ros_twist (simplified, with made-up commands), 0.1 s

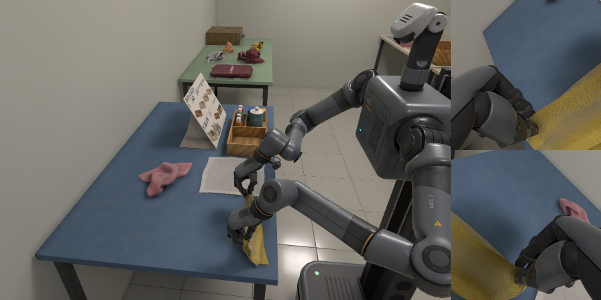R 517 50 95, -9 0 -100, 99 8 -9, 1, tips 16 37 125, 24 56 126, 6 54 125, -14 43 56. L 518 269 93, -8 0 -100, -99 7 8, 0, tips 17 -35 124, 24 -52 125, 6 -52 125, -14 -42 56. Base. Camera 500 901 789, 9 -85 -52, -99 -11 -1

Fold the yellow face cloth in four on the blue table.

right_twist: {linear: {x: 0.042, y: -0.009, z: -0.020}, angular: {x: 0.00, y: 0.00, z: 0.00}}
right_gripper: {position: 0.000}
right_thumb: {thumb_x: 0.000, thumb_y: 0.000, thumb_z: 0.000}
right_index: {index_x: 0.000, index_y: 0.000, index_z: 0.000}
right_middle: {middle_x: 0.000, middle_y: 0.000, middle_z: 0.000}
right_ring: {ring_x: 0.000, ring_y: 0.000, ring_z: 0.000}
left_twist: {linear: {x: 0.042, y: -0.006, z: -0.017}, angular: {x: 0.00, y: 0.00, z: 0.00}}
left_gripper: {position: 0.000}
left_thumb: {thumb_x: 0.000, thumb_y: 0.000, thumb_z: 0.000}
left_index: {index_x: 0.000, index_y: 0.000, index_z: 0.000}
left_middle: {middle_x: 0.000, middle_y: 0.000, middle_z: 0.000}
left_ring: {ring_x: 0.000, ring_y: 0.000, ring_z: 0.000}
cmd_vel: {linear: {x: 0.000, y: 0.000}, angular: {z: 0.00}}
